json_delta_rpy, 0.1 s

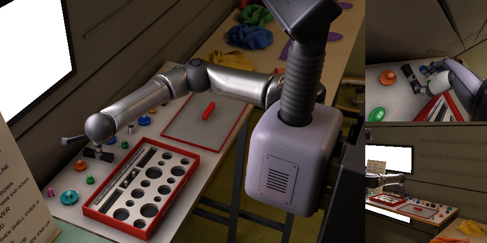R 564 -13 60, 13 -8 -99, 49 -86 13, 30, tips 13 18 105, 20 61 105, 5 61 105, -9 34 55. Base. Camera -87 762 914, 36 -70 -61, -89 -46 0

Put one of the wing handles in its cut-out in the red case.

{"arm": {"position": {"x": 4.2, "y": -1.6, "z": -3.2}, "rotation": {"roll": 0.9, "pitch": 1.6, "yaw": -3.4}, "grip": 0.38}}
